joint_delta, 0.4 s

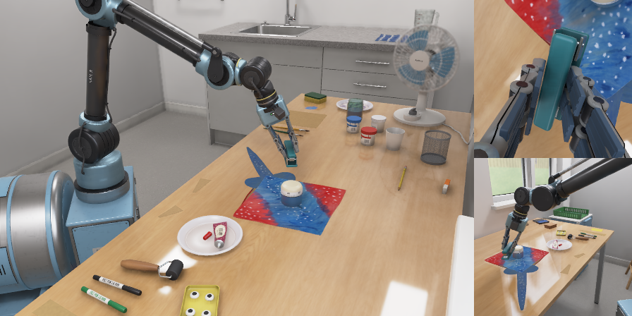R joints 33 14 116 9 68 -112, 871 -358 125, 38 -9 -92, -90 20 -39, 26. Camera 471 -1459 651, 19 88 -43, 97 -22 -3

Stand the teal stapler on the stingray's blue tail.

R452424525511509466492
